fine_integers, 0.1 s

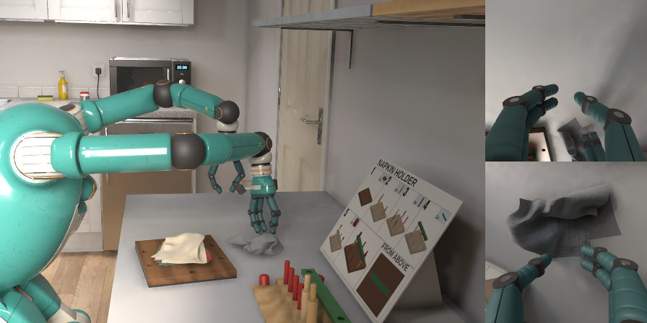R 652 -131 45, 8 -21 -97, -34 91 -23, 43, tips 0 -31 145, 12 30 147, -12 30 147. L 566 67 109, 0 1 -100, 100 -3 0, 24, tips 0 21 145, 12 -20 146, -12 -20 146. Base. Camera 305 -1546 559, 19 96 -22, 98 -18 3
65186,-13069,4480,-5457,30325,-3506,4326,0,-3066,14541,1152,2961,14658,-1151,2979,14655,56592,6716,10863,-22536,-21792,-88,2355,0,2087,14549,1151,-1965,14638,-1151,-1990,14645,0,0,0

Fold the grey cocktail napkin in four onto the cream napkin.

65223,-13076,3646,-5289,30306,-3510,4362,0,-3037,14575,1151,2967,14664,-1152,2949,14683,56597,6710,10861,-22536,-21792,-86,2346,0,2081,14574,1151,-2018,14703,-1151,-2016,14710,0,14,0
